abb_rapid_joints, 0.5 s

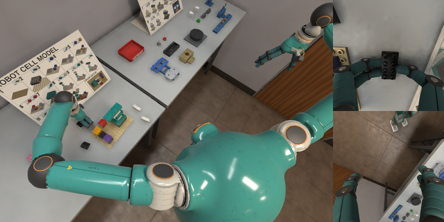R joints 104 102 -59 110 119 -112 -27, 333 -383 344, 1 0 -100, 40 92 0, 126, tips 0 -75 146, 12 74 147, -12 74 147. L joints 61 84 -65 83 -86 71 51, 456 497 1, 1 -1 -100, 79 62 0, 25, tips 0 23 129, 12 -19 130, -12 -19 130. Torso joints 474. Base. Camera 26 295 875, 38 -24 -89, -32 -94 12
T_ROB_R: MoveAbsJ [104.2,102.3,-59.1,109.6,118.8,-112.3,-27.4], vmax, fine, tool0;
T_ROB_R: g_MoveTo 126.1;
T_ROB_R: Set_thumb [0.0,-74.9,145.6];
T_ROB_R: Set_index [11.5,73.6,146.7];
T_ROB_R: Set_middle [-11.5,73.6,146.7];
T_ROB_L: MoveAbsJ [60.5,84.5,-65.3,83.4,-85.8,71.2,50.9], vmax, fine, tool0;
T_ROB_L: g_MoveTo 25.3;
T_ROB_L: Set_thumb [0.0,23.2,128.9];
T_ROB_L: Set_index [11.5,-19.2,129.8];
T_ROB_L: Set_middle [-11.5,-19.3,129.8];
Set_torso [473.9];
Set_base [0.0,0.0,0.0];

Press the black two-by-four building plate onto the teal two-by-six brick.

T_ROB_R: MoveAbsJ [104.2,102.4,-59.1,109.7,118.9,-112.3,-27.5], vmax, fine, tool0;
T_ROB_L: MoveAbsJ [61.4,85.6,-64.7,84.2,-85.2,72.7,51.0], vmax, fine, tool0;
T_ROB_L: g_MoveTo 10.1;
T_ROB_L: Set_thumb [0.0,3.2,117.9];
T_ROB_L: Set_index [11.5,-2.2,121.8];
T_ROB_L: Set_middle [-11.5,-2.2,121.8];
Set_base [-0.1,0.1,0.0];
